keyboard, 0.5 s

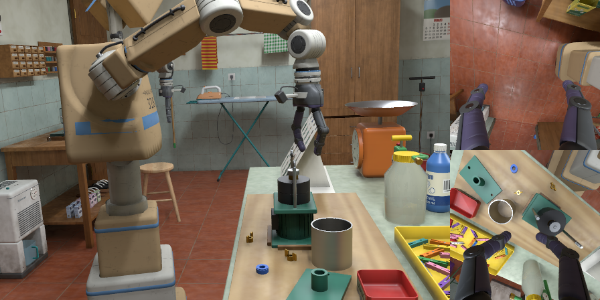R 187 205 1042, 1 100 -1, -43 1 90, 42, tips 0 -32 146, 0 27 146. L -271 239 2062, 0 100 0, 15 0 -99, 126, tips 0 75 146, 0 -74 147. Base. Camera 470, -1 19 98, 100 5 0

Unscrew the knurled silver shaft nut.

R> a24 f29 w64 e11 x7 thumb 0 6 0 index 0 4 1 L> w1
